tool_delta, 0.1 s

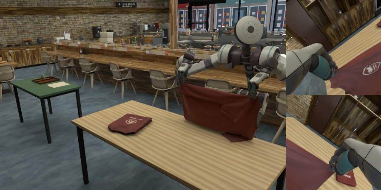R 318 532 2000, -9 99 -10, -64 -14 -76, 0, tips 22 47 153, 31 64 155, 7 63 154. L 735 533 1571, -10 99 -8, 78 13 61, 0, tips 21 -45 154, 30 -64 155, 7 -63 154. Base. Camera 909, -1 30 95, 100 4 0

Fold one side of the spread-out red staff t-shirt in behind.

R501494469500500499500t504537482i497475487m500489494 L502507469501500501500t505459481i497529486m500512494 B500500500
